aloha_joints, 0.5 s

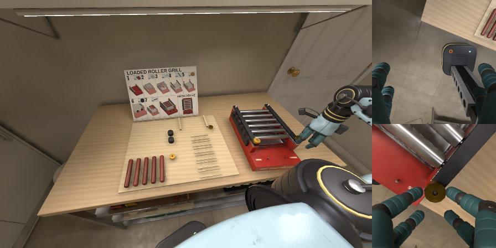R joints 90 131 -89 101 -89 90 -135, 160 -640 129, 1 1 -100, 25 -97 0, 29, tips 19 -22 131, 19 23 131, -19 22 131, -19 -22 131. L joints 6 126 23 105 134 -104 116, 348 338 388, 0 0 -100, 0 -100 0, 112, tips 19 66 131, 19 -66 131, -19 -66 131, -19 66 131. Torso joints 717. Base. Head -28 46. Camera 122 -39 559, 61 -33 -72, -48 -88 0
[0.102, 2.202, 0.397, 1.837, 2.337, -1.809, 2.032, 1.00, 0.019, 0.066, 0.131, 0.019, -0.066, 0.131, -0.019, -0.066, 0.131, -0.019, 0.066, 0.131, 1.569, 2.289, -1.557, 1.755, -1.559, 1.579, -2.355, 0.26, 0.019, -0.022, 0.131, 0.019, 0.023, 0.131, -0.019, 0.022, 0.131, -0.019, -0.022, 0.131, 0.717, 0.000, 0.000, 0.000, -0.495, 0.799]

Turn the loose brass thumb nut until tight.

[0.101, 2.202, 0.397, 1.836, 2.337, -1.809, 2.032, 1.00, 0.019, 0.066, 0.131, 0.019, -0.066, 0.131, -0.019, -0.066, 0.131, -0.019, 0.066, 0.131, 1.560, 2.272, -1.554, 1.730, -1.556, 1.577, -2.523, 0.10, 0.019, -0.022, 0.131, 0.019, 0.016, 0.130, -0.019, 0.022, 0.131, -0.019, -0.021, 0.131, 0.717, 0.000, 0.000, 0.000, -0.494, 0.799]
